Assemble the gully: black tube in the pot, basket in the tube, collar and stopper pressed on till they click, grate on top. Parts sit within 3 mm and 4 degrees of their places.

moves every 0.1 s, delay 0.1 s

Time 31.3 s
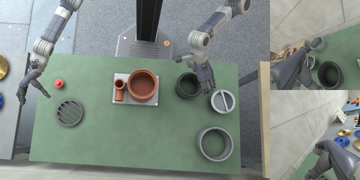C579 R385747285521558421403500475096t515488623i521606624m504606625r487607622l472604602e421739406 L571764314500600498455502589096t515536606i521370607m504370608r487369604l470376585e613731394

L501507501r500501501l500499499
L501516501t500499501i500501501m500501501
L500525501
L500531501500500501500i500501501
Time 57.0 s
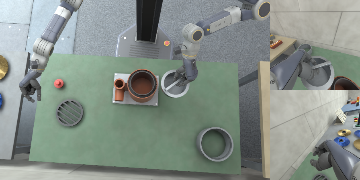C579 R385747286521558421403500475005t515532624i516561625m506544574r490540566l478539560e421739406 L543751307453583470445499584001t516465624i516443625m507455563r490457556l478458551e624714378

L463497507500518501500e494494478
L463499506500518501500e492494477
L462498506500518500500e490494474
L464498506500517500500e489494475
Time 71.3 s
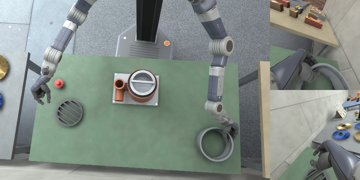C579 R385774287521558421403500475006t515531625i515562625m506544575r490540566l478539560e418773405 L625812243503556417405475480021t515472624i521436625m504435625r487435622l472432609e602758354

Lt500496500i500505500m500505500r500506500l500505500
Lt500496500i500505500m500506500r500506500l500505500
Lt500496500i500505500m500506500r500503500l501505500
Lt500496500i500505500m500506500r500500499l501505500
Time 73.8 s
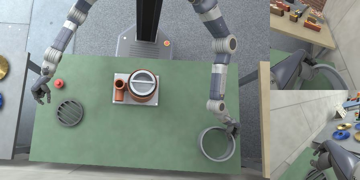C579 R385774286521558421403500475006t515531625i515562625m506544575r490540566l478539560e418774405 L625804243503556417405475480004t514464624i520447625m504443626r488442621l472448609e605756356

hold
B498498502
B493491510
B486481521
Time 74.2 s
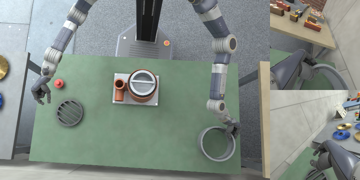C579 R385774286521558421403500474006t515531625i515562625m506544575r490540566l478539560e418774405 L626805244504556417405475479004t514464624i520447625m504444626r488443621l472449609e605756356

L498494504 B478471532
B472463540
B467457547
B465453552
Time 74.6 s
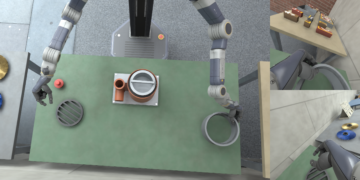C579 R388773286529558424407500464006t515531625i515562625m506544575r490540566l478539560e410774407 L632804269513556418408475469004t514464624i520447625m504444626r488443621l472449609e601756375

B463450555
B463450556
B465452554
L499498501 B468456549
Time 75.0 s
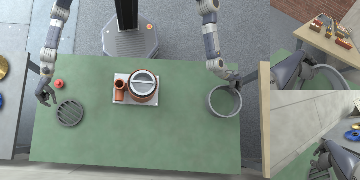C579 R394774284542558430414500449006t515531625i515562625m506544575r490540566l478539560e394774408 L636804310526555421415475454004t514464624i520447625m504444626r488443621l472449609e587756408

B471462542
B476469534
B483478525
B491487515
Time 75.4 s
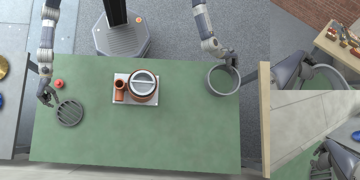C579 R396774284550558436421500439006t515531625i515562625m506544575r490540566l478539560e382773406 L634803339536555425421475444004t514464624i520447625m504444626r488443621l472449609e573756433

hold
Lt511456473i499523488
hold
hold
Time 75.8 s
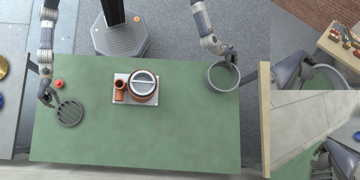C579 R398774283551558437422500437006t515531625i515562625m506544575r490540566l478539560e380773406 L635804342537556426422475443004t515464624i520447625m504444625r488443621l472449609e570756437

hold
hold
hold
hold
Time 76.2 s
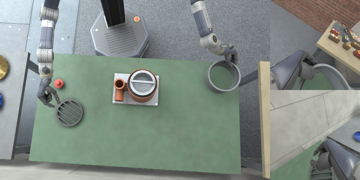C579 R397774284551558436422500437006t515531625i515562625m506544575r490540566l478539560e380774406 L635804343537556426422475443004t515464624i520447625m504444625r488443621l472449609e570756437

hold
hold
R506496505500497501500 L493490500499502501500
R515493509501494502500 L485482498499503501500
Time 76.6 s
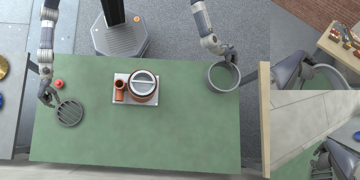C579 R398774284551558437422500437006t515531625i515562625m506544575r490540566l478539560e380774406 L635804342537556426422475443004t515464624i520447625m504444625r488443621l472449609e570756437

R524491513502491503500 L476476494499506501500
R532488516502489504500 L469472492499508501500
R537486519502486505500e494495496 L464468490499509500500e504498507
R540485520502485505500e491492493 L461467489499510500500e505495504
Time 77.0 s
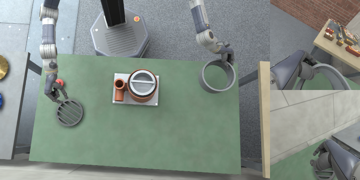C579 R411769290557563446433498426006t515531625i515562625m506544575r490540566l478539560e379773406 L623793339529556422417475451004t515464624i520447625m504444625r488443621l472449609e571757441

R541484520502485505500e492491489 L460467489499511501500e504495501
R542484520503484505500e494490485 L459467488499511501500e503495498
R542484520503484505500e495488482 L460467488499511501500e503493494
R542485520502485505500e496486480 L459467488500511501500e503492492
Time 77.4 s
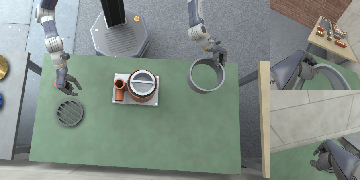C579 R429763299562569463452496412006t515531625i515562625m506544575r490540566l478539560e376770402 L605779333516556419410475465003t515464624i520447625m504444625r488443621l473449609e573755443

R542484521502485505500e497485477 L460467489499510501500e503490489
R542484521502484505500e499483474 L459467489499510501500e503489487
R541484520503485506500e502481472 L460467489499511501500m501514493r501506497l500501500e502488485
R541484520503485505500e506480471 L459468488499511501500e501487483
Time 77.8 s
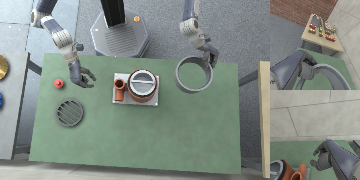C579 R448757309563575480474496403006t515531625i515562625m506544575r490540566l478539560e375763393 L586765328503556417405475479003t516464624i520447625m504444625r488443621l473449609e574751439

R538486519502486504500e508481473 L458472488500511501500e500487481
R534489516502488504500e509483476 L456476487500512501500e498489480
R528492514501490503500 L454484486499512502500e494493480
R522495511501492503500 L451492486499513502500e492496481
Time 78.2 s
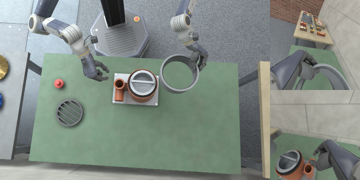C579 R465751317559580495494499400006t515531625i515562625m506544575r490540566l478539560e378755381 L567754322489556418403475496003t516464624i521447625m506444625r488443620l472449609e575746431

R515499508501494502500 L450497486499513501500e491496481
R509500506501496501500 L450498485500513501500
R504500504 L451499485500513501500
L452501486499512501500e487497480
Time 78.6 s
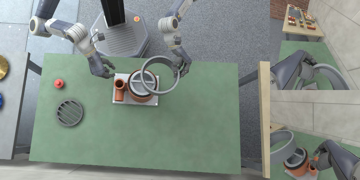C579 R471751320557582501502500400006t515531625i515562625m506544575r490540566l478539560e381752376 L544753314473556422404475515004t516464624i521447625m506444625r488443620l472449609e571744423

L459510489500510501500
L469519492500508501500
L483524496500505502500r500505498
L494524500
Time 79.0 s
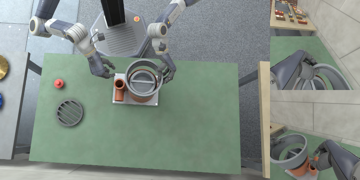C579 R471751320557582501502500400006t515531625i515562625m506544575r490540566l478539560e381752376 L527760309462556427408475529004t516464624i521447625m506444625r488443620l472450609e565745416

L500519502e498507504
L501512502
hold
L500500502t508456473l501501499
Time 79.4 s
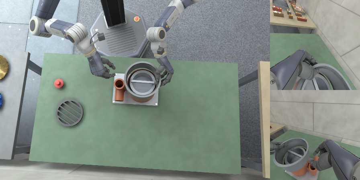C579 R471751320557582501502500400006t515531625i515562625m506544575r490540566l478539560e381752376 L527768309461556427408475529004t516465624i521447625m506444625r488443620l472450609e564749418

hold
hold
L500498501501500501500
hold
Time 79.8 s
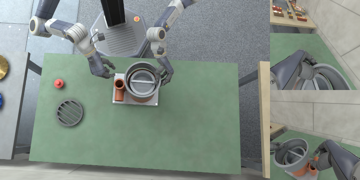C579 R471751320557582501502500400006t515531625i515562625m506544575r490540566l478539560e381752376 L527768309461556427408475529004t516464624i521447625m506444625r488443620l473449609e564750418

hold
R500499502 L500498502
hold
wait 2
L501498501499500500500
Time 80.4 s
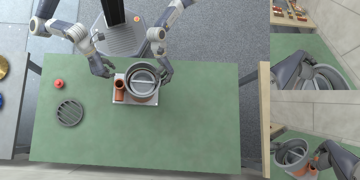C579 R471751320557582501502500400006t515531625i515562625m506544575r490540566l478539560e381752376 L527768309461556427408474529003t516464624i521447625m506444625r488443620l473449609e564749418

R502500501 L502499501
R509504500 L501503502499500500500
R517509499 L501508502
R524513498 L501510502
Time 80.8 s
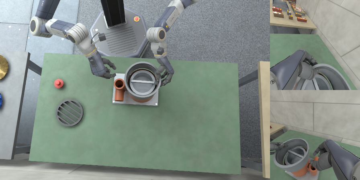C579 R473752320557582501502500400006t515531625i515562625m506544575r490540566l478539560e382752376 L527768309462556426407476530003t516464624i521447625m506444625r488443620l473449609e563750418

R526515497 L501509501
R520517498499500500500 L500506501
R513516499e507505501 L499503502
R507512500e503503501 Lm499514493l502502499
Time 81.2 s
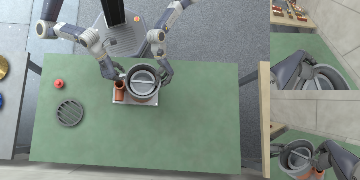C579 R483759318557582501502500400006t515531625i515562625m506544575r490540566l478539560e389754374 L527773309462556426407476530003t516464624i521447625m506444625r488443620l473449609e563752420

R503508501
R501504501
hold
R500499501 Lm500513494l501500500
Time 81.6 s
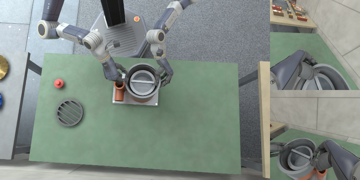C579 R485763317557582501502500400006t515531625i515562625m506544575r490540566l478539560e390756374 L527773309462556426407476530003t516464624i520447625m505444625r487443620l474450608e562753420

hold
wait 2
L500499502
Ll499501500
hold
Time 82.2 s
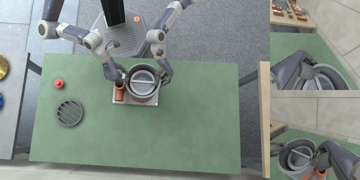C579 R485763317557582501502500400006t515531625i515562625m506544575r490540566l478539560e390755374 L527774309462556426407476530004t516464624i520447625m505444626r487444620l474449608e562753420

hold
hold
R500504502 L501499502
R500509502 L501501502l501501500
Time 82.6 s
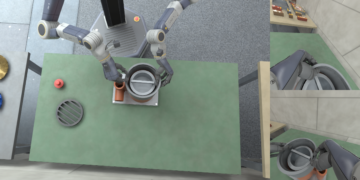C579 R485763317557582501502500400006t515531625i515562625m506544575r490540566l478539560e390755374 L527774309462556426407476530004t516465624i520446625m505444626r487444620l473450609e562753420

R499510501 L500504502
R500510501 L500507502
R501511501 L500510501e500501500
R502514500 L501512501
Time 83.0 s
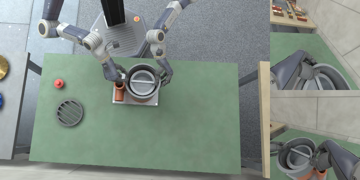C579 R484766318558581500502499400006t516532624i516562625m506544575r490540566l478539560e390757376 L527774310463555426407477530005t517465624i521447625m505444626r488444620l474450609e562753420

R502515500 L501513501
R503516500t498499500 L501514501
Rt497499500 L501515501
L501514501503500502500t505454472i498524487m500514493r500503499l499500500
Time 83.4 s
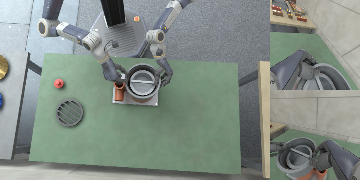C579 R484766318559581500502498400006t517532624i516562625m506544575r490540566l478539560e390758377 L527775309462555425407478530005t518465624i521447625m505444626r488444620l474450609e562753420

R504512500t496499500i498500500 L501510501
R504506500 L501505501
R503500501t496499500i498501500 L501501501
R502493501t496500500e500492494 L501498501
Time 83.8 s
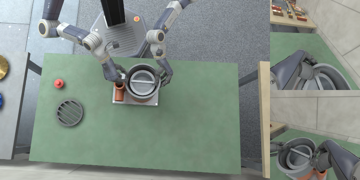C579 R484766317558582500502499400007t516531624i515561625m506544575r490540566l478539560e390758376 L527775309462556426407477530005t517465624i522447625m505444626r487444620l474450609e562753420

R502489502 L501496502
R501488503t501501500 L501495502
Ri499500500
R500497502t502500500i500499500
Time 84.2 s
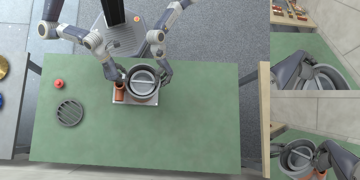C579 R485763317557582501502500400007t513531624i515562625m506544575r490540566l478539560e390755374 L527774309462557427407476529005t516465624i522447625m505444626r487443620l473450609e562753420

Ri500499500
Rt501500500i500501500
R498499502t501496500i500505500 L501496502499500500500t505463481i498518491m500511494r501503499l501501500
R491498503500501499500t501487500i500513500 Lt502487496i499506498m500504499r500501500l501500500
R481499503500501498500t500480500i499520500 L501494502t500501500i500499500m500499500r500499500l500499500
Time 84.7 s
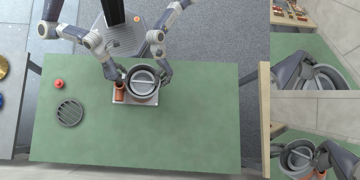C579 R484762317557582501502500400011t515529624i515565625m506544575r490540566l478539560e390755374 L527774309463557426407477529005t515465624i521446625m505444626r487443620l473449609e562753420

R471504503499502497500t500481500i500519500 L501487502t500502500i501498500m500498500r500498500l500498500
R462510503499503497500e477517529 L501478502t501502500i501497500m500497500r500496500l500496500e505489495
R456515504500504496500e476519536 L500469503t501502499i500498499m500495500r500495500l500495500e507484493
R454519503500504496500i500501500e480521543 L502466505500502500500t500509500i500488500m500489500r500489501l499486500e508484495
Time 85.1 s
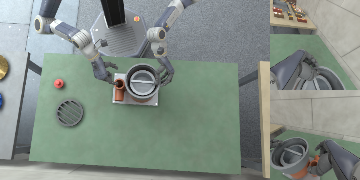C579 R470765318561579498498499400041t515508624i515586626m506544575r490540566l478539560e382761383 L528767310463556426407477529011t515468624i522443625m505441626r487440621l473446609e564750419

R454521503499504496500e486521546 L513475513499504497500t500510500i499486500m499488499r500488501l499483500e514492511
R454520504499504496500e490519546 L527489522497506493500t500507500r500492501l500489500e520501529
R455519504500504496500e494516544 L533507527496507492500m499497500l500491500e521510543
R454519504500504496500e497513540 L534518528496508492500e516514549
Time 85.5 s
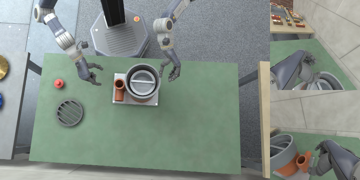C579 R450774319566575493491498400043t515507624i515586626m506544575r490540566l478539560e375770404 L535758316461556427408484536034t515478624i521430625m504429625r487428622l472430609e570747424

R453521504500504496500e500510538 L530522526496508493500l500497500e511514547
R453521503500504496500 L525521522497506494500e507511542
R453520503499503496500 L520519517498505495500e503508532
R452521503499503497500 L515516513498504496500t500499500e501506524
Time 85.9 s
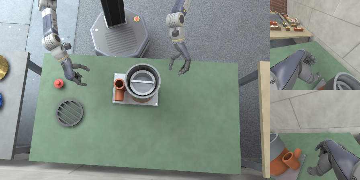C579 R429783320571570488485499401043t515507624i515586626m506544575r490540566l478539560e376775422 L548768327460557428411495546035t515478624i521429625m504429626r487428622l472426609e576753445

R453521503500504497500 L510512509499502497500e500504516
R453520503500504496500e511506514 L506508506499501498500e500502509
R453520503500504496500e521511507 L503504503
R454520504500504496500e522511500
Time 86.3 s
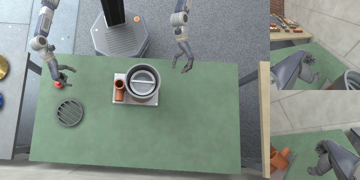C579 R408792321574565483479499402043t515507624i515586626m506544575r490540566l478539560e379777431 L552773330460557428413500549034t515478624i521429625m504429626r487428622l472426609e576755453

R454520504499504496500e517508495
R455520504499504497500e511504492
R459519504500503497500e505501489
R464517503500503497500e500500489
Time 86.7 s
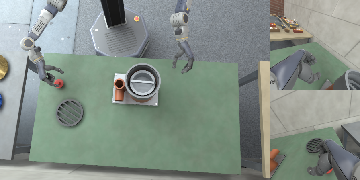C579 R388801322577560478473499404043t515507624i515586626m506544575r490540566l478539560e386781430 L552773330460557428413500549034t515478624i521429625m504429626r487428622l472426609e576755453

R471516502500503498500e495499492
R478514502500502499500
R485510502500501499500
R492507501500501499500
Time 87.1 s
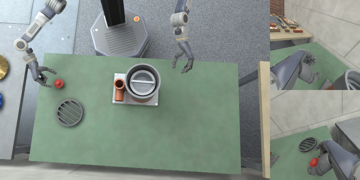C579 R377807323578558476470500405043t515507624i515586626m506544575r490540566l478539560e385781426 L552773330460557428413500549034t515478624i521429625m504429626r487428622l472426609e576755453

R496503501
hold
hold
hold
hold
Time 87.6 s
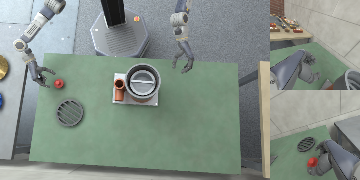C579 R375809323578557475469500405043t515507624i515586626m506544575r490540566l478539560e384780426 L552773330460557428413500549034t515478624i521429625m504429626r487428622l472426609e576755453

hold
L500500501
hold
L501500501
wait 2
R505507499t500505500i500496500
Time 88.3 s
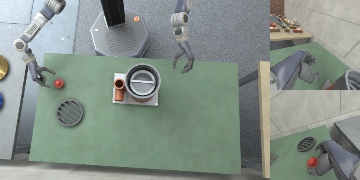C579 R375809323578557475469501405043t515507624i515586626m506544575r490540566l478539560e384780426 L552773330460557428413500549034t515478624i521429625m504429626r487428622l472426609e576755453

R510516497499500500500t500512500i500488500
R511519497t500512500
R509518498t500510500i500490500
R507514499t500502500
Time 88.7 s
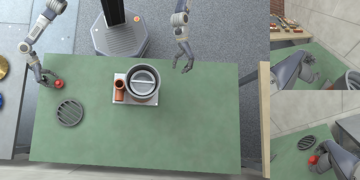C579 R379815322578557475470500405026t515518624i515575626m506544575r490540566l478539560e386781425 L552773330460557428413500549034t515478624i521429625m504429626r487428622l472426609e576755453

R505509500t500501500
R502504500500500501500t500498500
Rt500506499i500492498m500500499r500500499l501500499
Rt500503500i500499500m500500499r500501500l501500500
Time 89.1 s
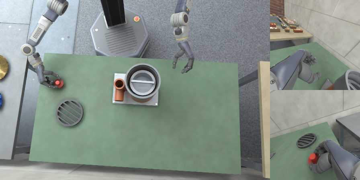C579 R381819321578557475469500405023t515520624i515571626m506544574r490540566l478539560e387781425 L552773330460557428413500549034t515478624i521429625m504429626r487428622l472426609e576755453

Rt500506499i500494499r500500499l500500499
Rt500502501i500499501m500500501r500500501l500499500
Rt500503500i500497500l500499500
Rt500503500i500497500l500500501
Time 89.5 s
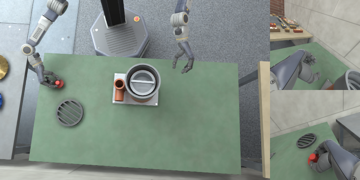C579 R381819321578558475469500405015t515525624i515566625m506543574r490540566l479539559e387781425 L552773330460557428413500549034t515478624i521429625m504429626r487428622l472426609e576755453

Rt500505500i500495500l500501500
hold
Rt500503499i500497499m500500499r500500499
Rt501511497i502489496m500500497r500500497l500500498
Rt502518494i503483493l501500497
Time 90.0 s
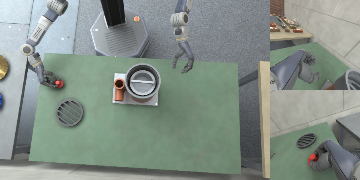C579 R381819321578558475469500405012t515527625i515564626m506543574r490540566l478539560e387781425 L552773330460557428413500549034t515478624i521429625m504429626r487428622l472426609e576755453

Rt502519494i503483494m500500497r500500497
R500498501t501520494i502482494m500500497r500500497l501501497
R500496501t501519494m500500497r500500497
R500490501m500500497r500500497l500500498
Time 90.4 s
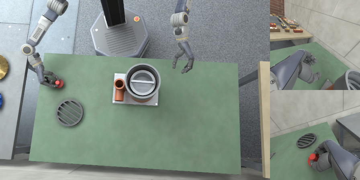C579 R381819321578558475470500405010t515529624i516563625m506544570r490540562l479540556e387781425 L552773330460557428413500549034t515478624i521429625m504429626r487428622l472426609e576755453

R500484501t502519494m500500497r500500497l500500498
R500483501
R501486501m500500497r500501497l500501498
R500492501
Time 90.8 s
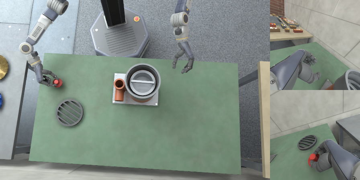C579 R381813321578558475469500405010t515529624i515563625m507544567r490540559l479540553e388781425 L552773330460557428413500549034t515478624i521429625m504429626r487428622l472426609e576755453

R500497501m500500497l500501498
Rm500501498r499501499
hold
R501498501
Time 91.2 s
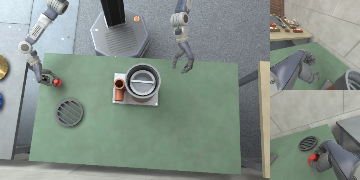C579 R381812321578558475469500405010t515529624i515563625m507544563r490541557l478541551e388781425 L552773330460557428413500549034t515478624i521429625m504429626r487428622l472426609e576755453

R507494500500499500500r500502499
R516489499500498500500
R527485499500498500500e507502504
R536482499499497499500
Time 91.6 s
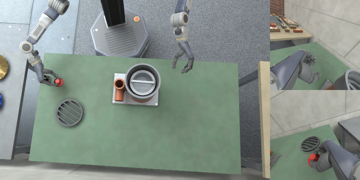C579 R386808321578558476471500404010t515529624i515563625m507545563r490543556l478541551e389782426 L552773330460557428413500549034t515478624i521429625m504429626r487428622l472426609e576755453

R542481498499496499500
R546482497500495500500
R547482497500496500500
R548482497500496500500
